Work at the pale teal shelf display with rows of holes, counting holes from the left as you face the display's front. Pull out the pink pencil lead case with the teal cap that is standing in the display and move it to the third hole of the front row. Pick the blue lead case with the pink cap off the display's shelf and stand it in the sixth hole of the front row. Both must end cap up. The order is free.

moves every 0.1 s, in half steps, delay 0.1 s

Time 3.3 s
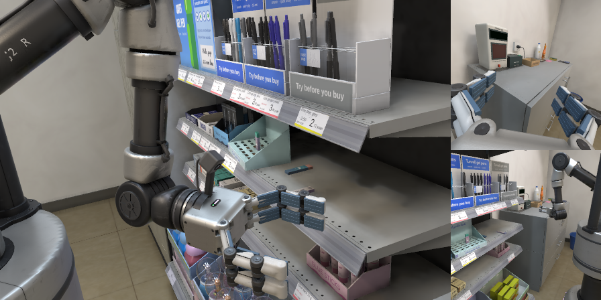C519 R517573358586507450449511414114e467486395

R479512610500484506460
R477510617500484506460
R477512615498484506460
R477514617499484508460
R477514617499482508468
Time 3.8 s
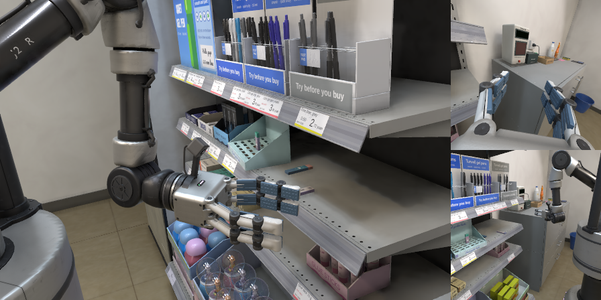C519 R511575385591512461460507408069e454486414

R476512619500482506500
R475512617500482506500
R476512619499482508500
R477512615499484508500
R482510587498488506500
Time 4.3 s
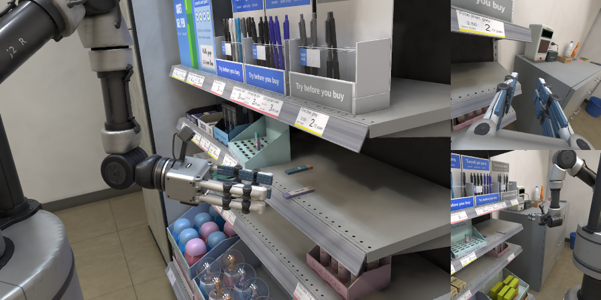C519 R505579414595517475474504404042e439486426

R492506544499492502500
R498502510
hold
hold
R504504512501496503500
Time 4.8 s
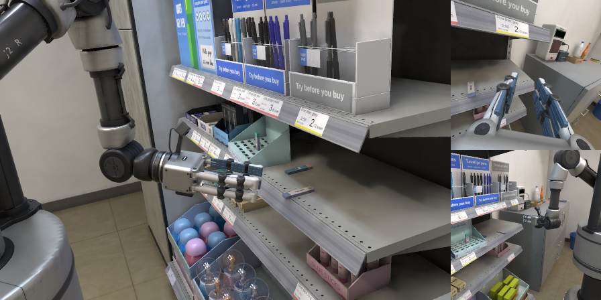C519 R503580423596518479478504403042e437486427

R508508529500488504500
R513514556502480505500
R516518575503472508500
R515522589503466510500
R513520595501464509500
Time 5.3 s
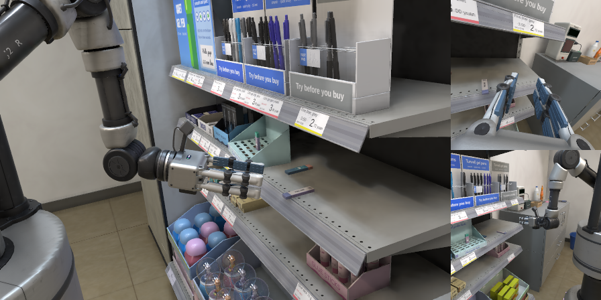C519 R506582434597523493492505400042e437487427

R506520596501462509500
R501518597501462509500
R496518595499462508500
R490516593498462506500
R486514593496460505500
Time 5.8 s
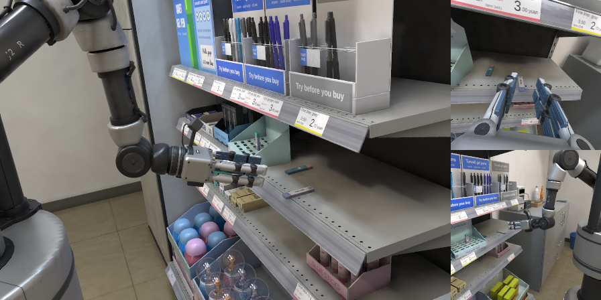C519 R506587458593529523522505403042e438488428

R481512589496460505500
R477512588496462505500
R472512584494462504500
R470510578495462502500
R470508568495466502500
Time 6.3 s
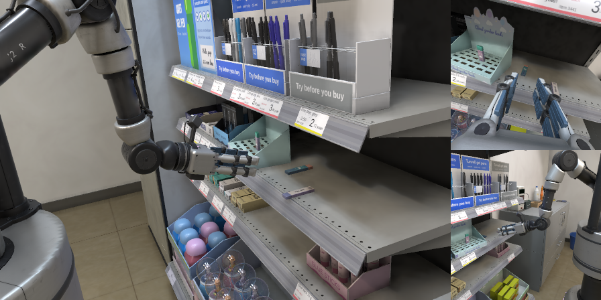C519 R501590479580534549551502414042e438489429

R474506552495474502500
R480506535496482500500
R489502517
R498502506500496500500
hold
